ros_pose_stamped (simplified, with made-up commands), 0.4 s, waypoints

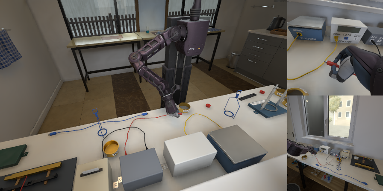R 448 -268 59, 9 52 -85, 93 -35 -12, 3, tips 15 26 90, 16 45 93, 5 38 53, -9 36 47, -19 35 43. Base. Camera 946 -598 616, -79 19 -58, 26 97 -4
pose: {position: {x: 0.4483, y: -0.2677, z: 0.0592}, orientation: {x: -0.801, y: -0.533, z: -0.187, w: 0.197}}
gripper: {position: 0.0029}
thumb: {thumb_x: 0.0146, thumb_y: 0.0262, thumb_z: 0.0903}
index: {index_x: 0.0156, index_y: 0.0455, index_z: 0.0925}
middle: {middle_x: 0.0054, middle_y: 0.0380, middle_z: 0.0532}
ring: {ring_x: -0.0085, ring_y: 0.0360, ring_z: 0.0471}
little: {little_x: -0.0185, little_y: 0.0351, little_z: 0.0434}
base: {forward: 0.0000, left: 0.0000, turn_left: 0.000}

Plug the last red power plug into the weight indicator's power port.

pose: {position: {x: 0.4662, y: -0.3219, z: 0.0630}, orientation: {x: -0.898, y: -0.335, z: -0.204, w: 0.200}}
gripper: {position: 0.0000}
thumb: {thumb_x: 0.0145, thumb_y: 0.0322, thumb_z: 0.0883}
index: {index_x: 0.0166, index_y: 0.0392, index_z: 0.0891}
middle: {middle_x: 0.0054, middle_y: 0.0373, middle_z: 0.0531}
ring: {ring_x: -0.0086, ring_y: 0.0359, ring_z: 0.0468}
little: {little_x: -0.0175, little_y: 0.0336, little_z: 0.0434}
base: {forward: -0.0001, left: -0.0003, turn_left: 0.000}
